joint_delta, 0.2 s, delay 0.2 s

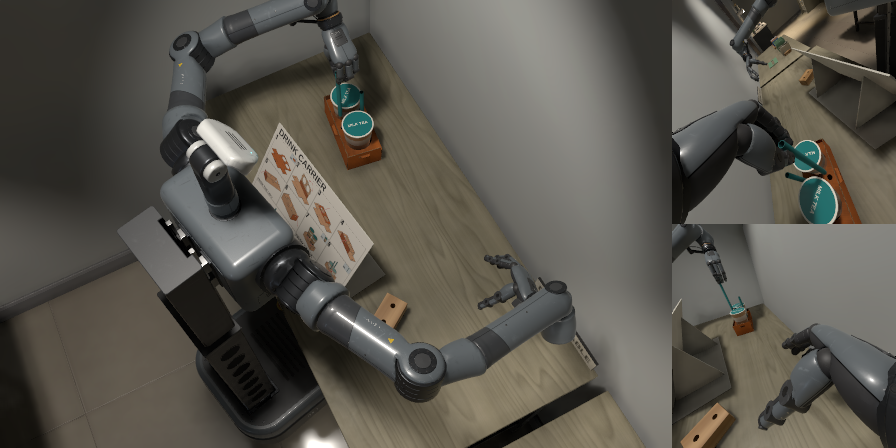R joints 26 96 -37 81 156 -78 -36, 451 -420 218, -41 59 -70, 83 56 -1, 96, tips 17 -13 122, 29 104 124, 6 107 125, -18 107 121. L joints 51 68 -28 97 119 -92 -57, 534 226 295, -3 -5 -100, 16 99 -5, 4, tips 17 -35 124, 24 -58 125, 6 -53 124, -13 -50 121. Torso joints 703. Base. Camera -148 -685 1792, 24 35 -90, 77 -64 -4

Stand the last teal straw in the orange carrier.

R500499500499499500500500t500500500i500502499m500500500r500500500 L475487469495474536467496t502493498i499506498m500499500r500500500 B500500500
